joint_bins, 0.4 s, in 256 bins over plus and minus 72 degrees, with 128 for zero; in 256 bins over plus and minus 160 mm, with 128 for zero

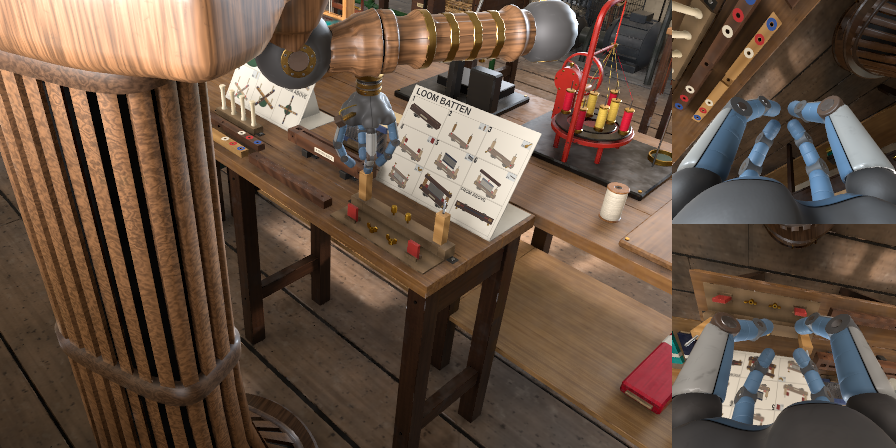R joints 51 91 -111 130 77 -74 46, 497 -181 1073, -1 -1 -100, 82 57 -1, 49, tips 0 -35 179, 35 0 179, 0 34 179, -35 0 179. L joints 74 85 -101 110 82 -82 109, 595 450 1092, 0 0 -100, -30 -95 0, 23, tips 0 22 179, 21 0 178, 0 -21 178, -21 0 178. Torso joints 510. Base. Camera -732 -755 1821, 72 39 -57, 48 -88 1

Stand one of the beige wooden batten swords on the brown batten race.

128 128 128 128 128 128 128 65 128 128 128 128 128 128 128 128 128 128 128 128 128 128 128 128 128 128 128 31 128 128 128 128 128 128 128 128 128 128 128 128 128 170 181 119
